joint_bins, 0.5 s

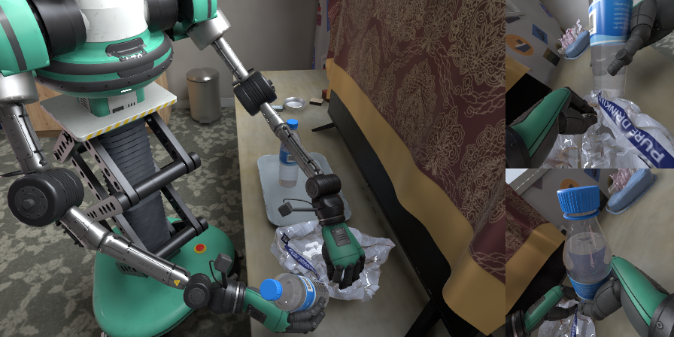R joints 34 13 -43 52 -15 16 132, 620 -2 97, 27 95 -15, 94 -29 -15, 50, tips 13 12 124, 22 75 125, 3 80 126, -13 79 122, -28 73 109. L joints 43 16 -41 56 46 -31 -18, 633 95 34, 13 -8 -99, -84 52 -15, 0, tips 19 -46 124, 22 -58 128, 5 -49 126, -12 -47 122, -28 -49 109. Torso joints 208. Camera 789 -371 695, -53 61 -60, 76 65 0

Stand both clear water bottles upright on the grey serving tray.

128 122 136 117 135 148 127 94 128 128 128 128 128 128 128 128 128 128 128 128 128 128 128 128 128 128 128 128 128 128 0 128 128 128 128 128 128 128 128 128 128 128 128 128 128 128 128
